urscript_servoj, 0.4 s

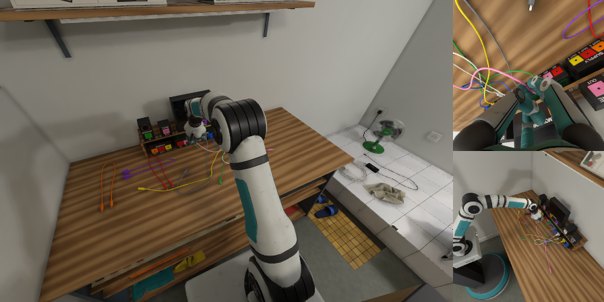R joints 0 35 82 1 43 -2, 759 8 148, 34 1 -94, 94 3 34, 23, tips 0 28 100, 9 -3 147, 11 11 148, -11 11 148, -9 -3 147. Torso joints 598. Base. Camera 19 153 750, 67 -30 -68, -41 -91 0
servoj([-0.0087, 0.6057, 1.4326, 0.0091, 0.7546, -0.0296])
rq_move(218)
set_thumb([0.000, 0.028, 0.100])
set_index([0.009, -0.003, 0.147])
set_middle([0.011, 0.011, 0.148])
set_ring([-0.011, 0.011, 0.148])
set_little([-0.009, -0.003, 0.147])
set_torso([0.598])
set_base([0.000, 0.000, 0.0000])

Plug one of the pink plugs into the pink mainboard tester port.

servoj([-0.0077, 0.6000, 1.4321, 0.0098, 0.7606, -0.0310])
rq_move(243)
set_index([0.000, 0.002, 0.141])
set_middle([0.000, 0.008, 0.144])
set_ring([0.000, 0.007, 0.143])
set_little([0.000, 0.001, 0.142])
set_torso([0.583])
